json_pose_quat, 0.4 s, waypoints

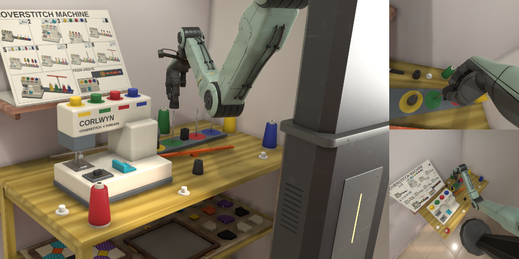R 734 -202 205, -2 1 -100, 92 -39 -2, 21, tips 19 34 149, 31 72 150, 8 76 150, -13 52 67. Base. Camera -598 759 615, 74 -60 -31, -61 -79 6
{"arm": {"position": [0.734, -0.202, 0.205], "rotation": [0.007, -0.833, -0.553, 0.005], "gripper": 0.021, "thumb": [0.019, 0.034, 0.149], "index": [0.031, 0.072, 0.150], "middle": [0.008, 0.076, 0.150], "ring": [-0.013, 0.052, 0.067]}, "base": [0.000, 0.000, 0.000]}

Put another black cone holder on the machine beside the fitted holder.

{"arm": {"position": [0.736, -0.201, 0.126], "rotation": [0.006, -0.833, -0.553, 0.004], "gripper": 0.006, "thumb": [0.021, 0.051, 0.145], "index": [0.029, 0.064, 0.147], "middle": [0.008, 0.069, 0.147]}}
